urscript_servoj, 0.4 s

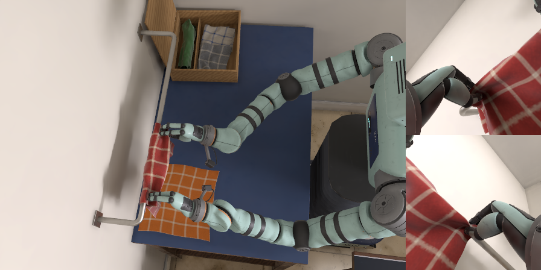R joints 75 4 -44 60 -51 -62 114, 711 73 360, 99 3 -14, 14 0 99, 0, tips 13 31 104, 16 42 106, 3 42 105. L joints 45 16 9 89 3 -8 13, 712 264 360, 99 -4 -14, -14 0 -99, 0, tips 13 -29 103, 17 -40 105, 4 -41 104. Torso joints 227. Base. Camera 454 472 1364, 13 -37 -92, -99 -12 -9
servoj([1.3006, 0.0778, -0.7614, 1.0529, -0.8890, -1.0885, 1.9861]) # right
rq_move(255) # right
set_thumb([0.013, 0.031, 0.104]) # right
set_index([0.016, 0.042, 0.106]) # right
set_middle([0.003, 0.042, 0.105]) # right
servoj([0.7891, 0.2740, 0.1583, 1.5490, 0.0568, -0.1416, 0.2288]) # left
rq_move(255) # left
set_thumb([0.013, -0.029, 0.103]) # left
set_index([0.017, -0.040, 0.105]) # left
set_middle([0.004, -0.041, 0.104]) # left
set_torso([0.227])
set_base([0.000, 0.000, 0.0000])

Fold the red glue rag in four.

servoj([1.2923, 0.0800, -0.7604, 1.0695, -0.8857, -1.0924, 1.9761]) # right
set_thumb([0.014, 0.041, 0.100]) # right
set_index([0.016, 0.034, 0.103]) # right
set_middle([0.004, 0.038, 0.103]) # right
servoj([0.7836, 0.2738, 0.1583, 1.5605, 0.0588, -0.1484, 0.2304]) # left
set_thumb([0.014, -0.037, 0.101]) # left
set_index([0.017, -0.033, 0.101]) # left
set_middle([0.004, -0.038, 0.104]) # left
set_base([0.000, 0.000, -0.0001])
